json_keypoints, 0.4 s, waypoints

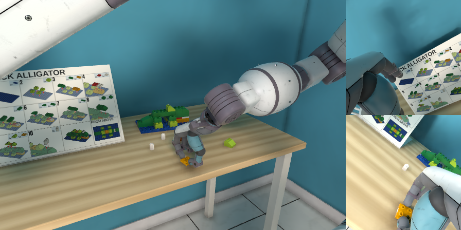R 431 33 757, 0 0 -100, 100 4 0, 13, tips 24 34 133, 26 80 135, 8 54 87. L 637 451 1133, 0 0 -100, -100 0 0, 119, tips 21 14 152, 30 -130 154, 6 -130 154. Base. Camera -151 461 1199, 78 -50 -37, -53 -85 1
{"right": {"points": [430.4, 32.6, 877.1, 414.2, 32.2, 757.0, 447.1, 33.4, 757.1], "thumb": [24.3, 34.0, 133.3], "index": [25.9, 80.3, 134.8], "middle": [8.3, 54.4, 87.1]}, "left": {"points": [636.6, 450.8, 1253.2, 567.3, 450.7, 1133.1, 706.3, 450.8, 1133.3], "thumb": [21.4, 13.5, 151.9], "index": [29.9, -129.6, 153.6], "middle": [5.8, -130.1, 154.5]}, "base": [0.0, 0.0, 0.000]}

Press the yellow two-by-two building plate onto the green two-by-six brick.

{"right": {"points": [490.0, 14.4, 931.5, 479.7, 14.4, 811.5, 499.7, 13.8, 811.5], "thumb": [25.2, 40.5, 131.5], "index": [26.9, 74.7, 132.9], "middle": [8.3, 54.4, 83.9]}, "left": {"points": [636.6, 450.8, 1252.7, 567.2, 450.7, 1132.7, 706.2, 450.7, 1132.8]}, "base": [0.1, -0.1, 0.000]}
